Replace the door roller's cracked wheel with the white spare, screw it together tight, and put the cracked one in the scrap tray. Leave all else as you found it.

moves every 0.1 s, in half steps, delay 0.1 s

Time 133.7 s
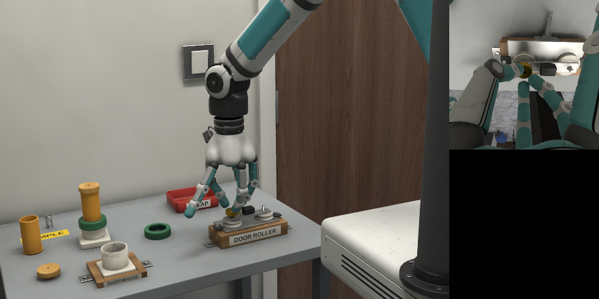C516 R498600521500600500589500454014t500486647i612464630m508512646r490513648l390465632e559474470

R502498500500424500500
R502498500500402502500
R502498498500396502500
R504498498500396500500
R504498500500396500500
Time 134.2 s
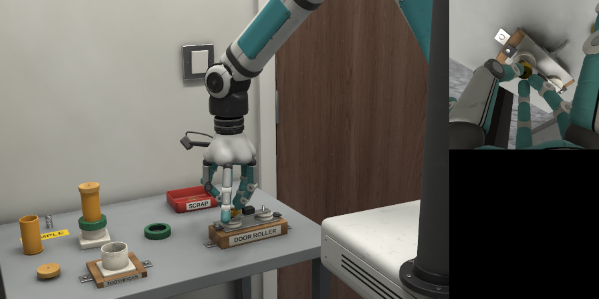C516 R498600521500600500595500530012t500486647i612464630m508512646r492512647l390465632e559474470

R502500500500396500500
R502500500500396500500
R502498500500396500500
R502498500500396500500
R502498498500396500500
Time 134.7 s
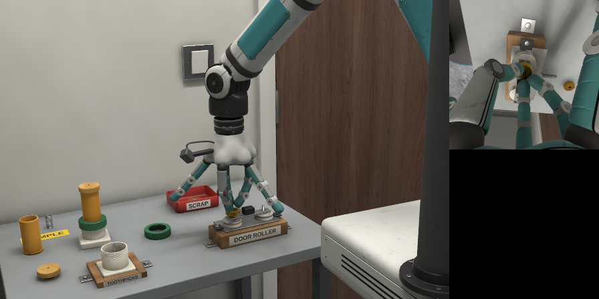C516 R498600522500600500526500596012t500486647i612464630m508512646r492512647l390465632e559474470

R504498498500398500500
R504498500500398500500
R502498500500396500500
R502498498500396500500
R502498498500396500500
